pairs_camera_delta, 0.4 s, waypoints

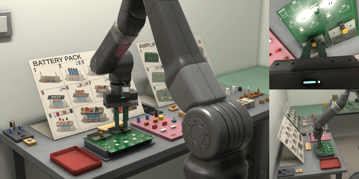R -46 123 1368, 1 96 27, -95 10 -30, 18. Base. Camera 529, -1 -96 -27

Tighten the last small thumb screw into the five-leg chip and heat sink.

position x=+0 y=+0 z=+1 rotation rx=-0.1 ry=-1.1 rz=-0.4 grip=-11 | base forward=+0 left=+0 turn_left=+0.0
